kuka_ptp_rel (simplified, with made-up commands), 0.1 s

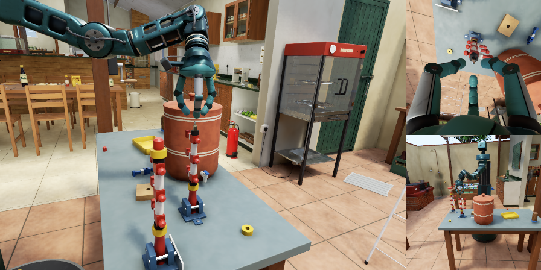R joints 13 63 48 -41 -102 -108, 635 -200 328, 0 -1 -100, 12 99 -1, 35, tips 0 -26 152, 22 13 153, -23 13 153. Torso joints 736. Base. Camera 492 -815 456, 25 92 -30, 97 -25 4

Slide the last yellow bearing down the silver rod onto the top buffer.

PTP_REL {A1 -0.01, A2 0.22, A3 -0.59, A4 0.04, A5 0.25, A6 0.23}
GRIP(35.4)
SET_base({forward 1.2, left 0.0, turn_left -0.01})
